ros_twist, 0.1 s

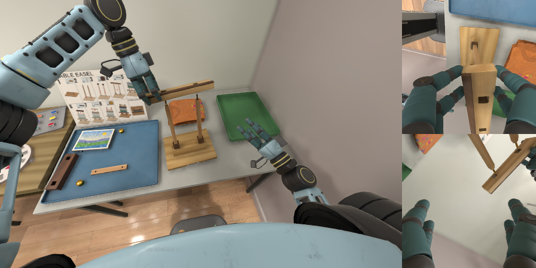R 406 -242 250, 91 40 14, -37 61 70, 112, tips 19 -66 131, 19 66 131, -19 66 131, -19 -66 131. L 509 84 346, -18 -20 -96, 97 13 -21, 41, tips 19 42 131, 19 -15 130, -19 -11 130, -19 46 132. Base. Camera 125 -13 636, 58 -10 -81, -17 -99 0

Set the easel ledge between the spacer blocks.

right_twist: {linear: {x: 0.000, y: 0.000, z: 0.000}, angular: {x: 0.00, y: 0.00, z: 0.00}}
right_gripper: {position: 0.112}
right_thumb: {thumb_x: 0.000, thumb_y: 0.000, thumb_z: 0.000}
right_index: {index_x: 0.000, index_y: 0.000, index_z: 0.000}
right_middle: {middle_x: 0.000, middle_y: 0.000, middle_z: 0.000}
right_ring: {ring_x: 0.000, ring_y: 0.000, ring_z: 0.000}
left_twist: {linear: {x: -0.007, y: 0.008, z: -0.047}, angular: {x: 0.01, y: -0.03, z: -0.29}}
left_gripper: {position: 0.026}
left_thumb: {thumb_x: 0.000, thumb_y: 0.000, thumb_z: 0.000}
left_index: {index_x: 0.000, index_y: 0.000, index_z: 0.000}
left_middle: {middle_x: 0.000, middle_y: 0.000, middle_z: 0.000}
left_ring: {ring_x: 0.000, ring_y: 0.000, ring_z: 0.000}
cmd_vel: {linear: {x: 0.000, y: 0.000}, angular: {z: 0.00}}
